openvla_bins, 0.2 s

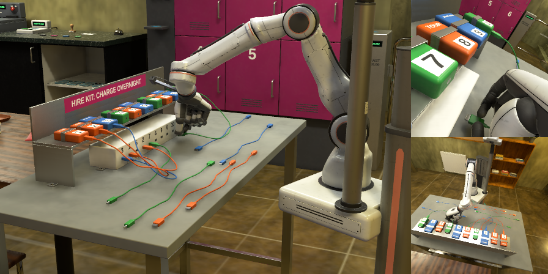R -81 -9 2057, -16 93 34, 39 -26 88, 2, tips 25 50 155, 26 82 157, 9 64 88, -15 62 78, -32 60 71. Base. Camera 1401, 0 -96 -28

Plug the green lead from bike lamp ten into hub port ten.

128 128 128 128 128 128 0 128 128 128 128 129 128 128 128 129 128 128 129 128 127 129 128 128 128
